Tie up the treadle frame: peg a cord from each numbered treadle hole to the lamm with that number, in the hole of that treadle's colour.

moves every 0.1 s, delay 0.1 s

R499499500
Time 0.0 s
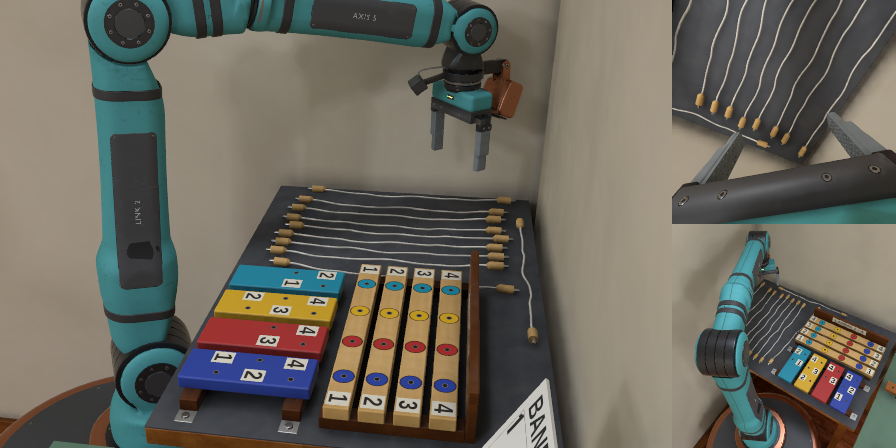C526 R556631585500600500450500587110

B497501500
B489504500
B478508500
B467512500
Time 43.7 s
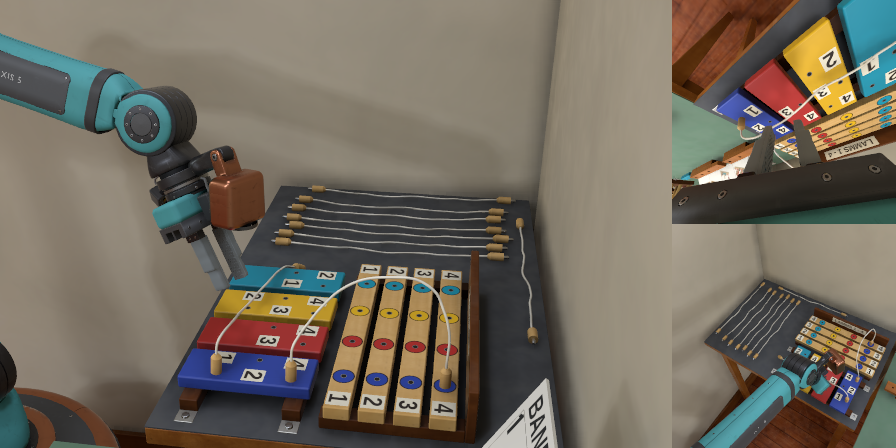C526 R467635484538588472559500581027

R505499523506521506500
R505499523506521505500
R505499522507521505500
R505499522507521505500
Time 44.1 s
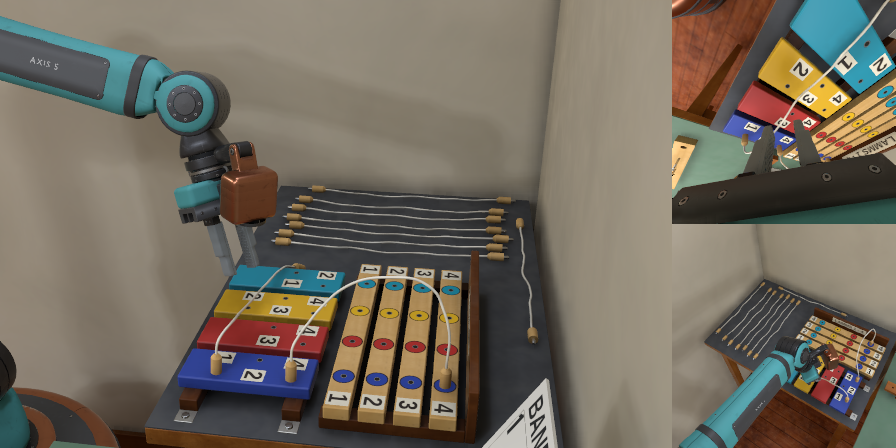C526 R469635492524593470578500562027

R505499522508521504500
R506499523508521504500
R505499523508521503500
R505499523508521503500
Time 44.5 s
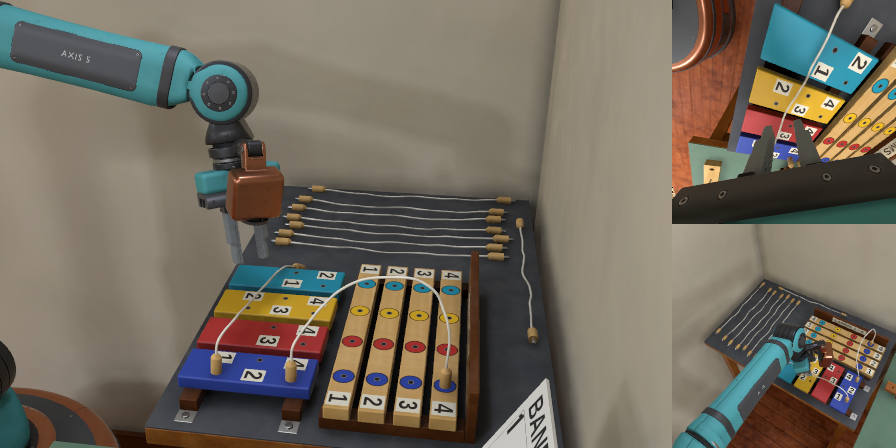C526 R471635500511596474592500540027

R505499523508521502500
R505499523508521502500
R505500523508521501500
R505500523509521501500
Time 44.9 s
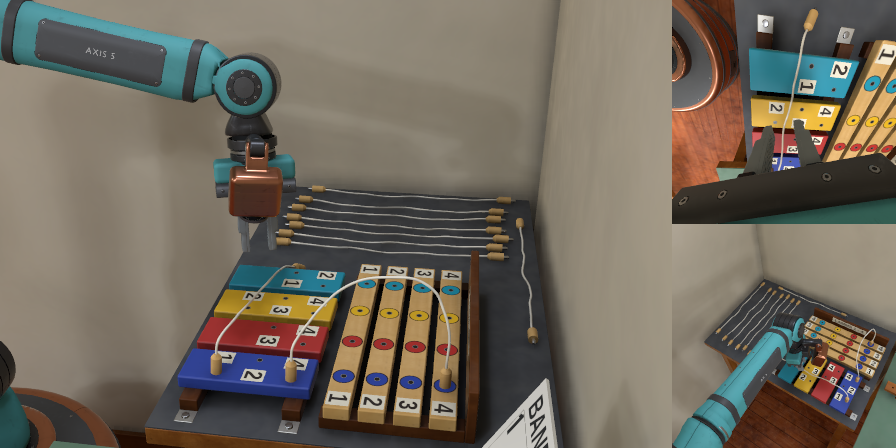C526 R474635508503598482599500514027

R505500523509521500500
R505501522509521499500
R505501522508521498500
R505501522508521498500
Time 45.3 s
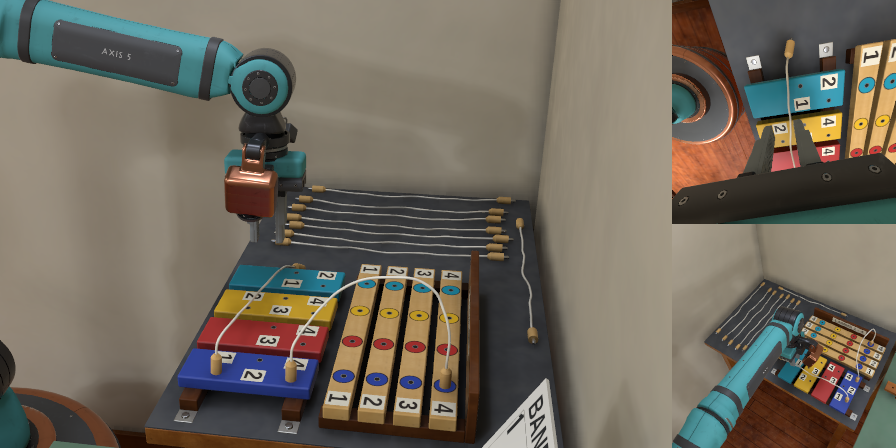C526 R476636516499600492599500487027

R506503522508521498500
R506504522508521497500
R505506522508521497500
R504508521508521496500
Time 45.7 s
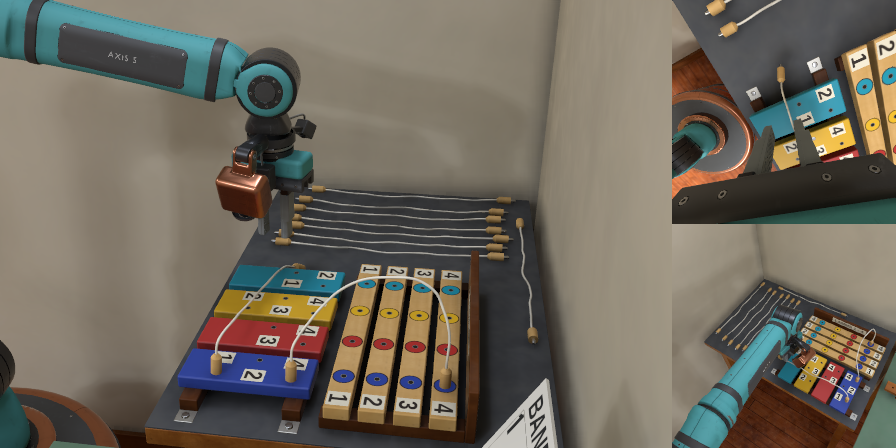C526 R479637525502600503591500459027

R504510520507520496500
R504511518507520495500
R503513513506517496500
R501514508504514496500
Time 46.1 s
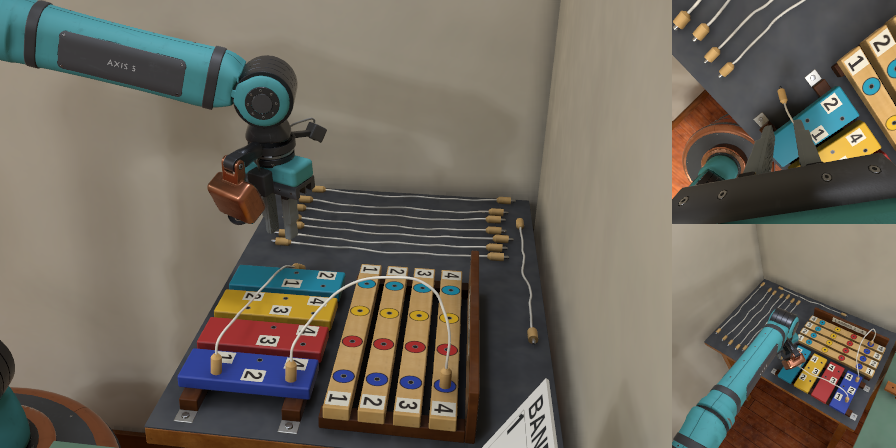C526 R481641532509599511578500437027

R500510504502508498500
hold
hold
hold
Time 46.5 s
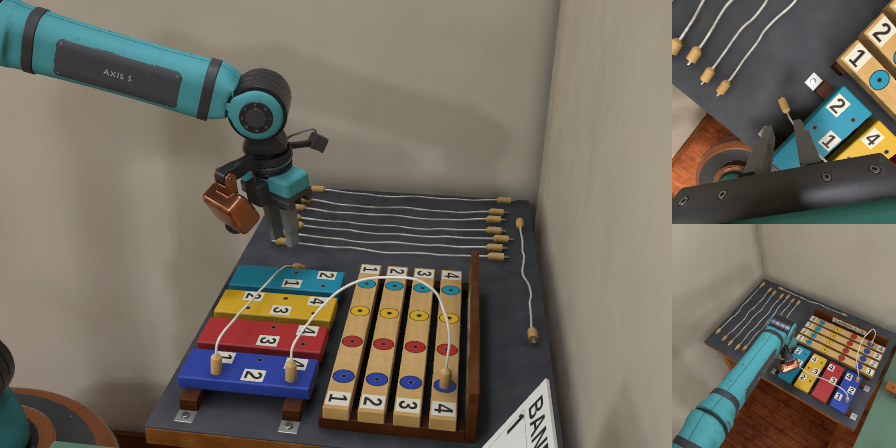C526 R481645533512599512571500430027

R501503501500497500500
R503508503500494500500
R505514504500490500500
R506516505500488500500
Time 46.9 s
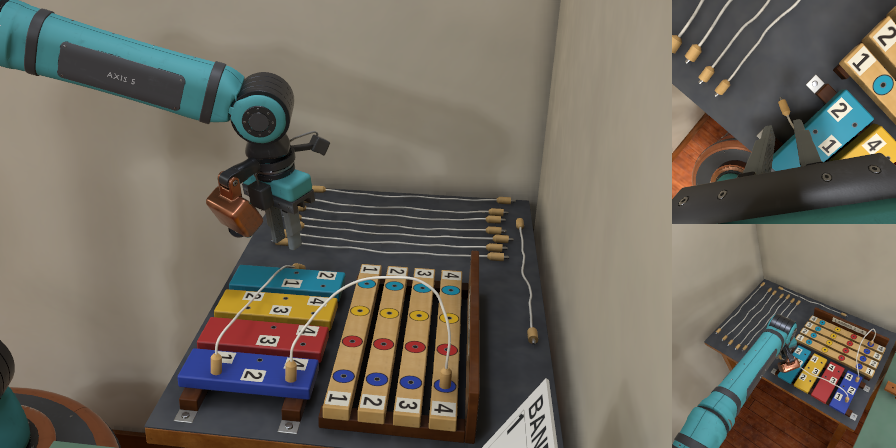C526 R483648534511599513575500434027

R506518505499488500500
R506519506499488500500
R505519505499490500500
R504518503500493500500
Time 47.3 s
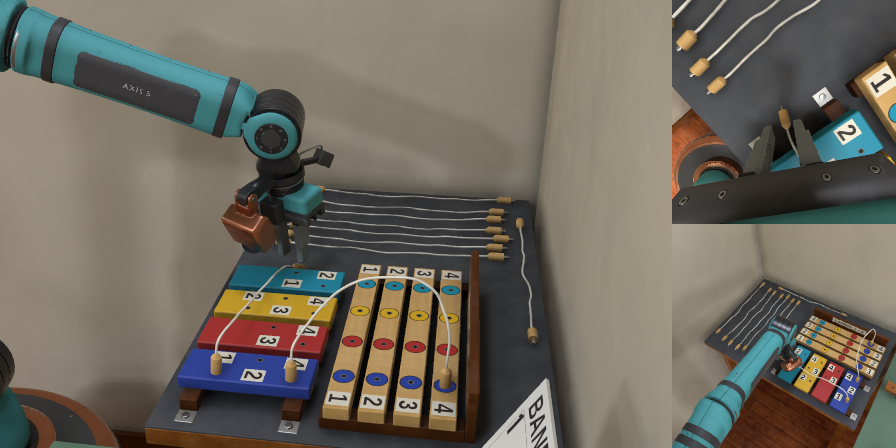C526 R485654536509599513583500445027

R502515502
R500511501
R498506500
R498502500
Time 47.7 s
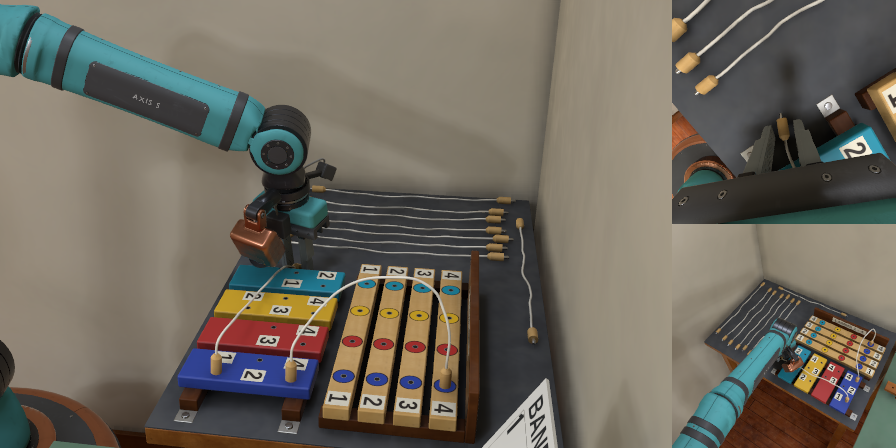C526 R486659536508599514586500449027

hold
R499498500500500500473
hold
hold
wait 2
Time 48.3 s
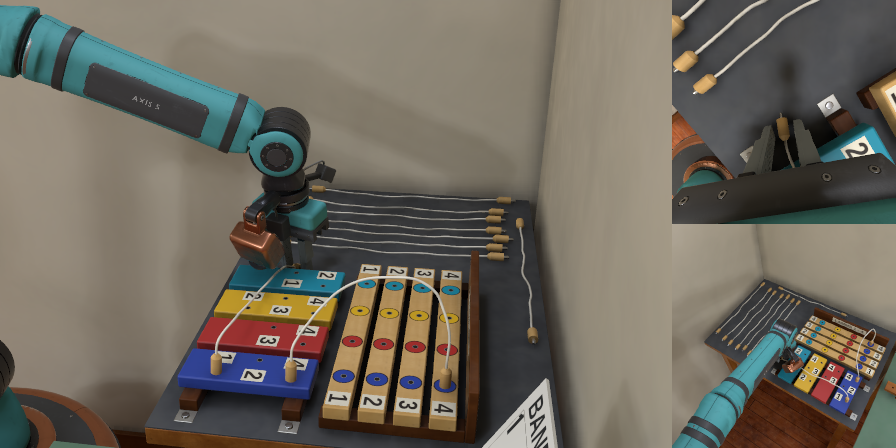C526 R486660536508599514586500449027

R499499501
hold
hold
R499497500
R499490500
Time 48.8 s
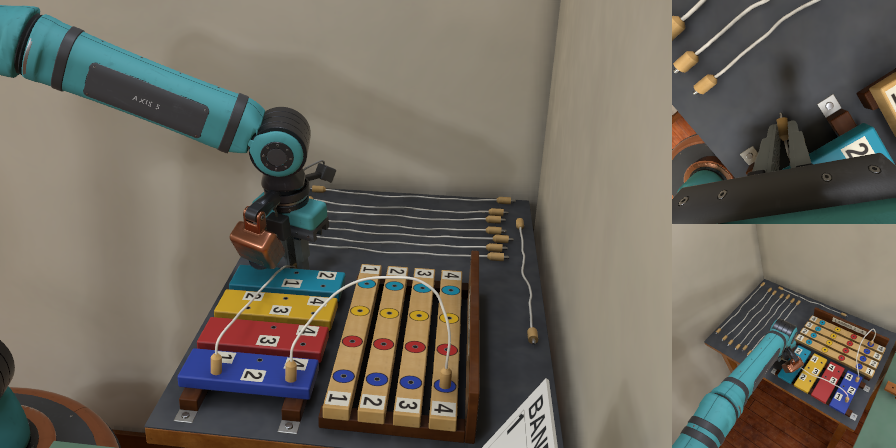C526 R486660536508599514586500449013

R499481500
R499473500
R499472500
R499479500
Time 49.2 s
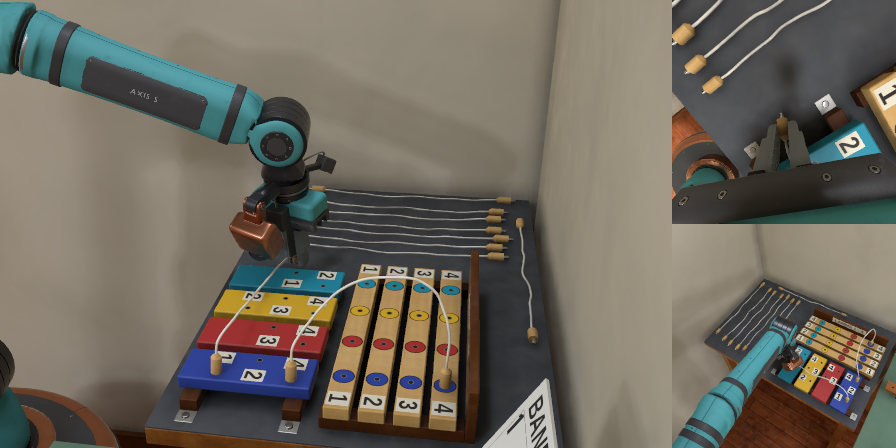C526 R486655536508599514586500449013

hold
hold
hold
hold
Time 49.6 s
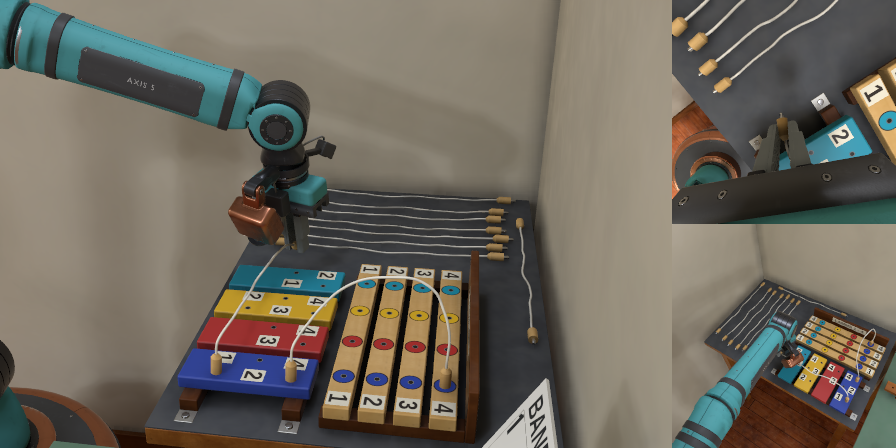C526 R486650536508599514586500449013

R499488498498499501500
R500476493496498502500
R503463482491496504500
R506460470488494507500
R509464458484493508500
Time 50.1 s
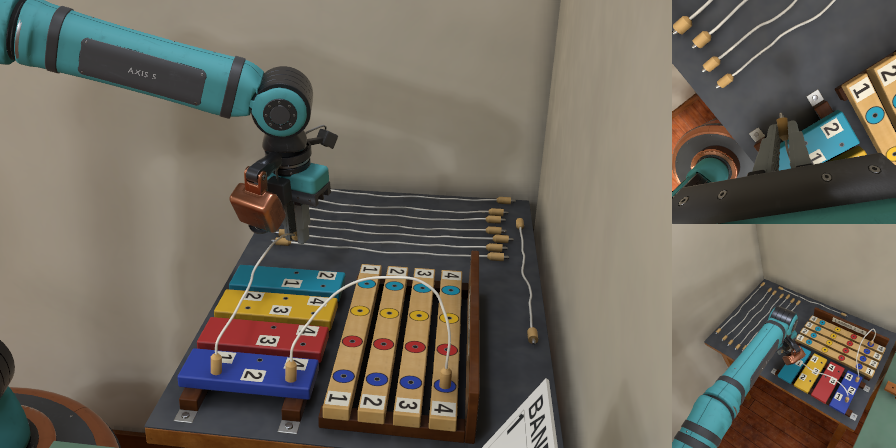C526 R486641532505600508587500451013

R511472449483493509500
R512481442482493508500
R513489439482493508500
R513495437481492507500
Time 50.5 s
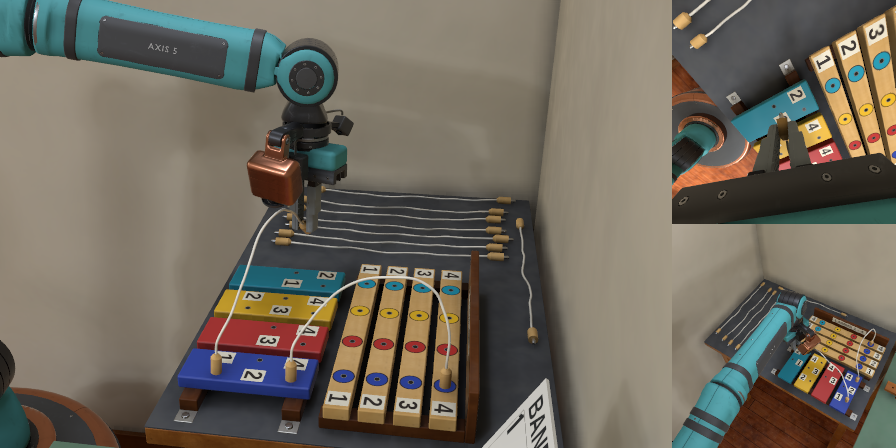C526 R491632514494599488591500459013

R513498437481492507500
R513498436481492506500
R513499436481493506500
R513499436480493505500
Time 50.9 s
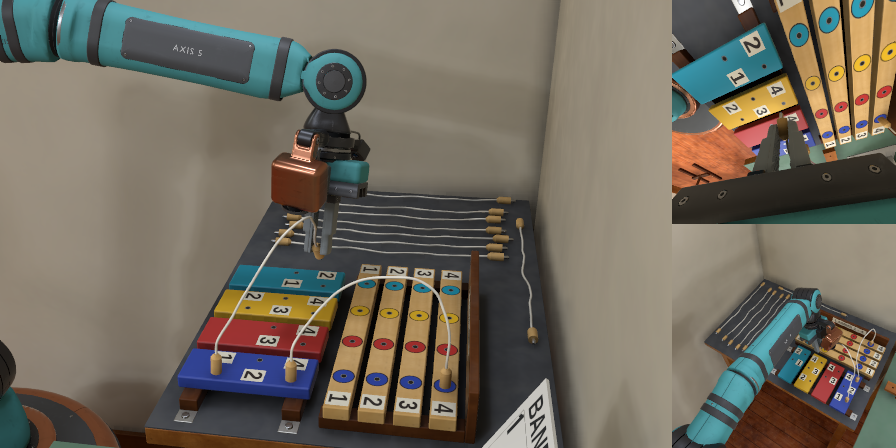C526 R496631491488593466595500468013

R514500437480492505500
R513502437480492505500
R513506439481492504500
R509516448483493503500
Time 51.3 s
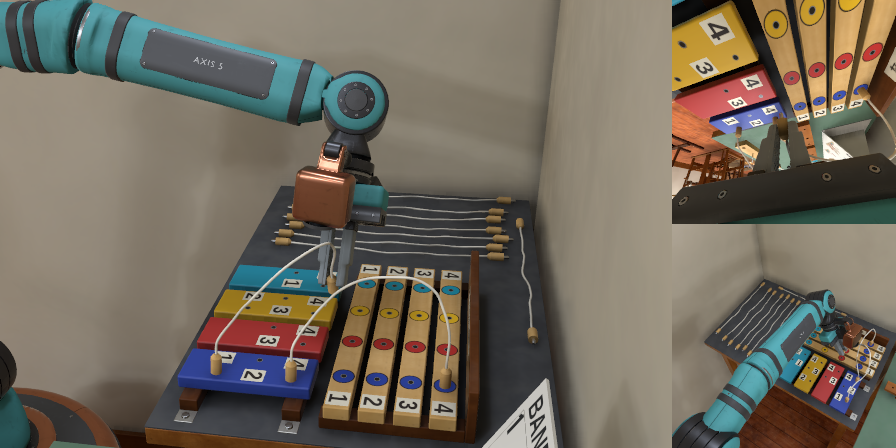C526 R501632469486582444597501477013

R505527459486494502500
R501531473489496501500
R499527484493497501500
R499517493
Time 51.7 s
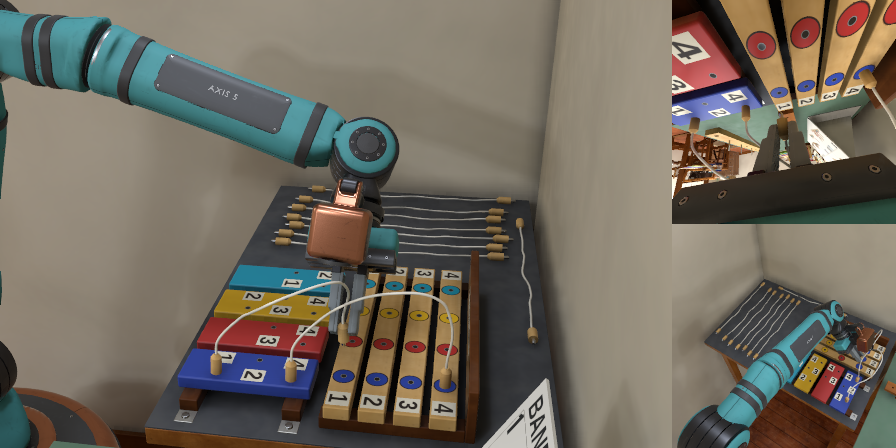C526 R503640455488572432598500482013

hold
hold
hold
hold
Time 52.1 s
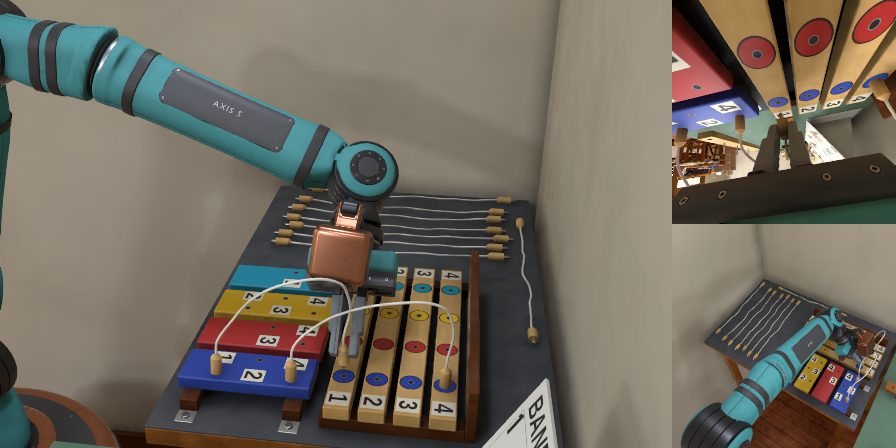C526 R503644454488570429599500484013

hold
R499503502
R499507503
R499510503
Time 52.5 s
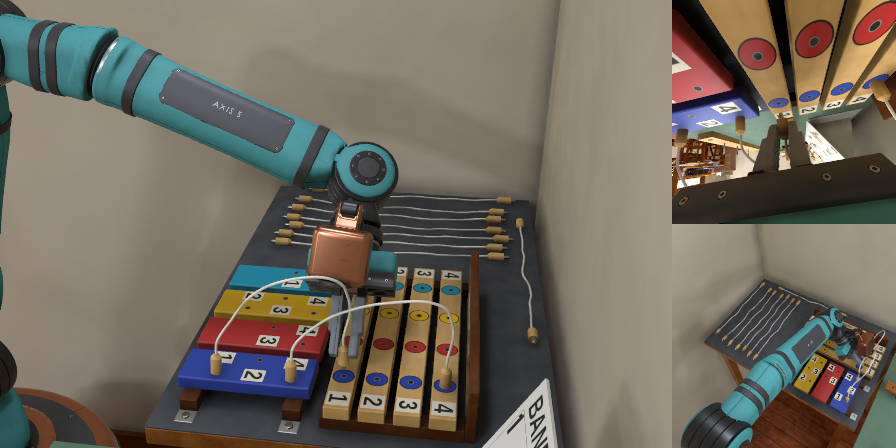C526 R503645454488570429599500484013

R498509501
R498507499
R498504498
R499502499
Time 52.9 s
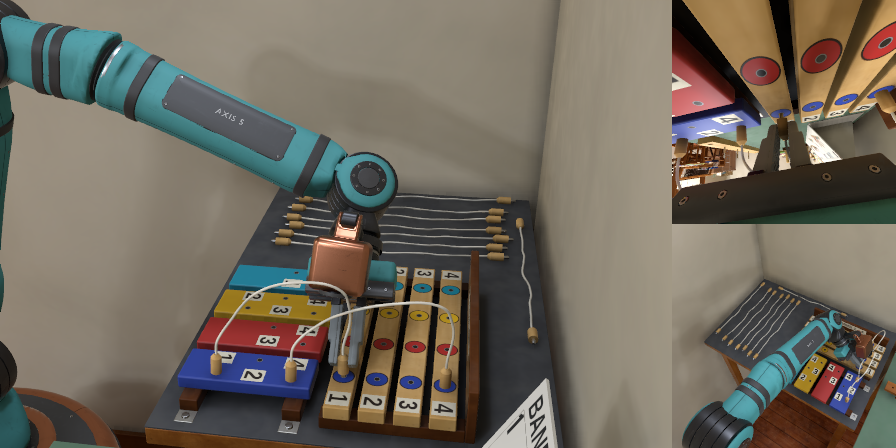C526 R503648454488570429599500484013

R499502501
R499502502
R499502502
R499502501
R499503500
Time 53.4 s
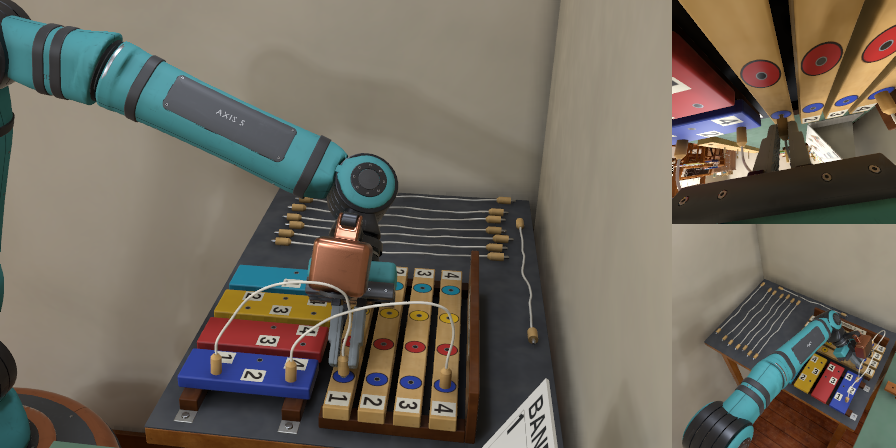C526 R503649454488569429599500484013

hold
R499502499
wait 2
R499505500
R499508500
R499511500
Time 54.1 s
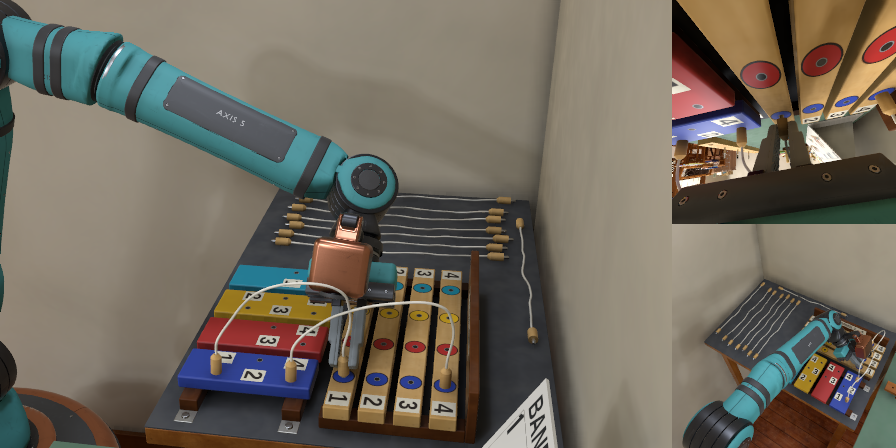C526 R503649454488569429599500484013

R499512500
R499510499
hold
hold
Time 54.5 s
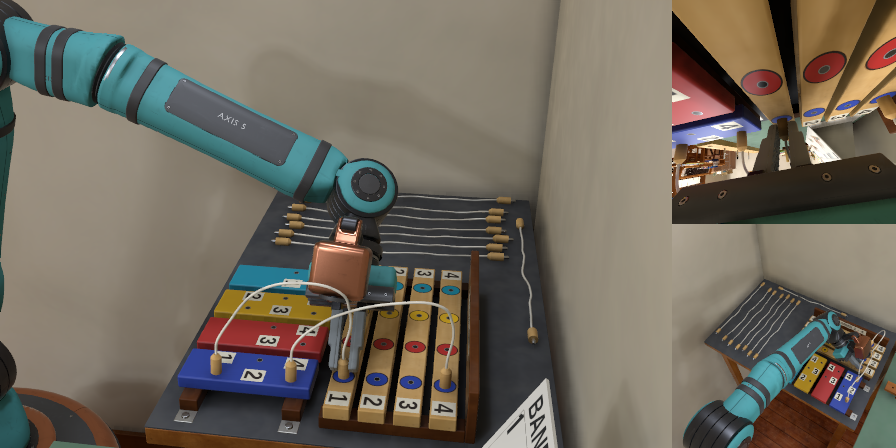C526 R503650455488568428599500484013

hold
R499503499
R499498500
R499496500
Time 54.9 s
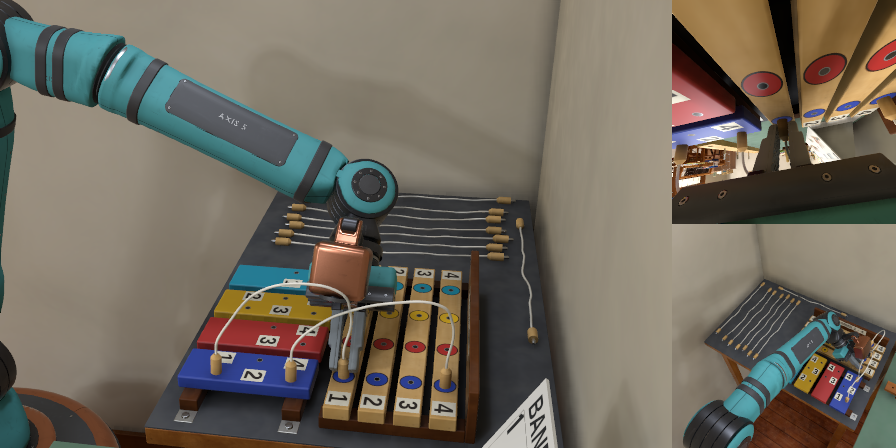C526 R503650455488569428599500484013

R499496500501500499500
hold
hold
R499496500499500499510
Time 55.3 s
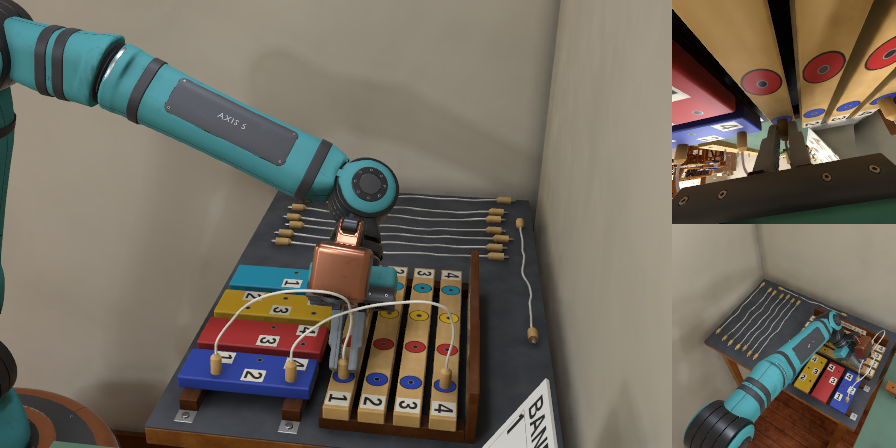C526 R503650455488570430599500484013

R499496500499500500508
hold
R499499500500500500500
R499497501
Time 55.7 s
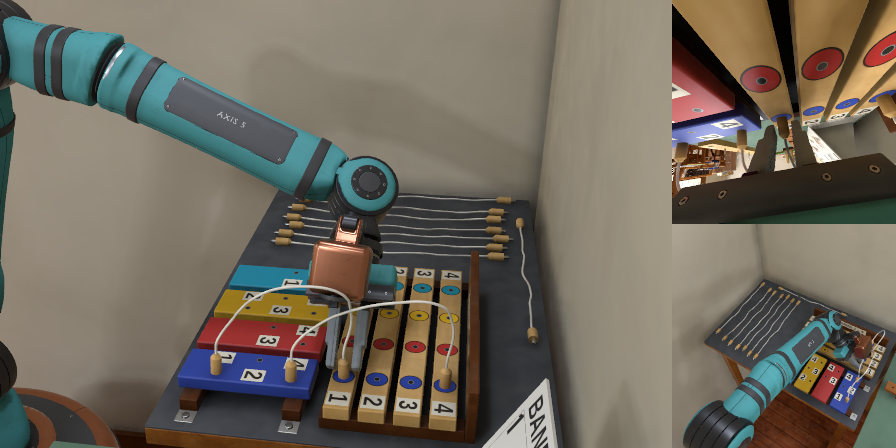C526 R503650454488570429599500484021

R499487507501498499500
R500475514503495499500
R498467526506489499500
R496466535509485499500
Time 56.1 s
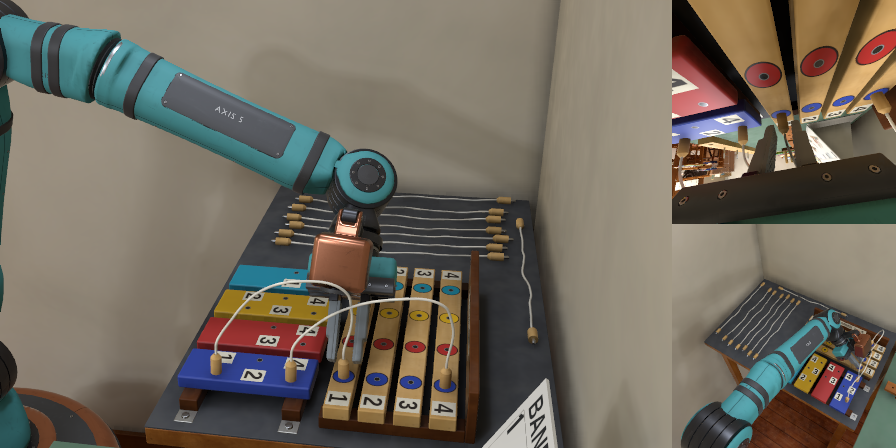C526 R503645457491571430599500487021

R493473543511482500500
R491481546512481500506
R491489547513480501500
R490493548513480502500
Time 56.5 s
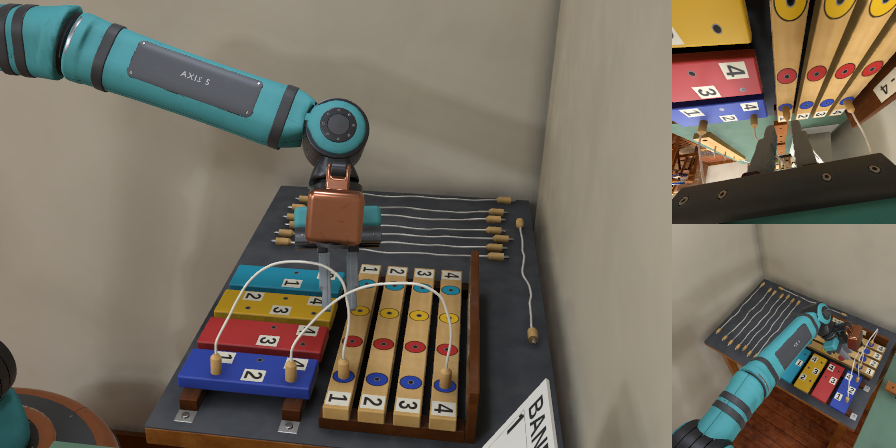C526 R502637470504579438600500506026

R490496549513480503500
R489498549512480503500
R489499550512480504500
R489500549512480505500
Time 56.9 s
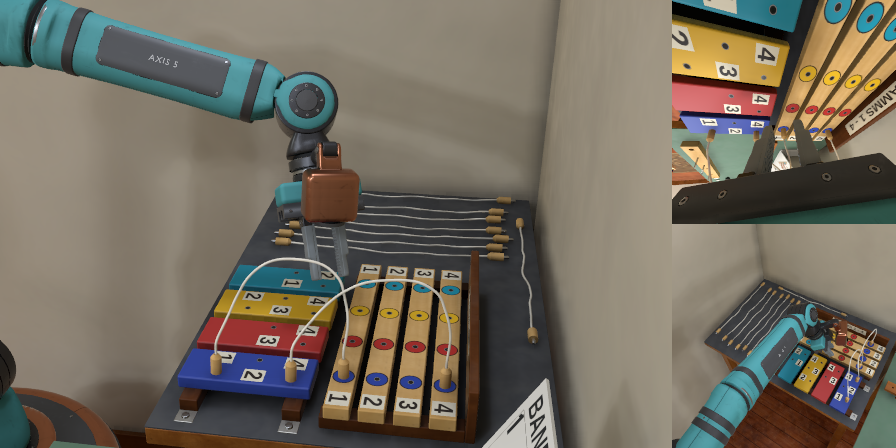C526 R498635490516588455594500534027

R490500550512480505500
R490500550512480506500
R489499550511481507500
R489499549510481508500
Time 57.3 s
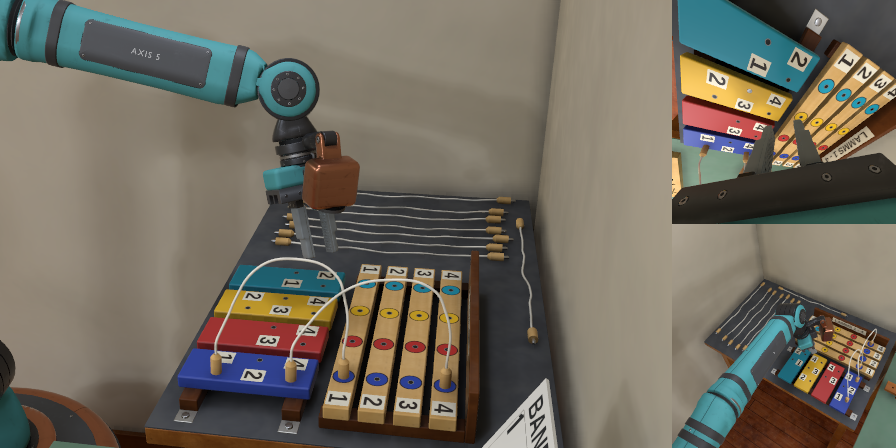C526 R495635505519594470585500553027

R489499549510481508500
R489499550510480508500
R489499550509480509500
R489500550508480510500
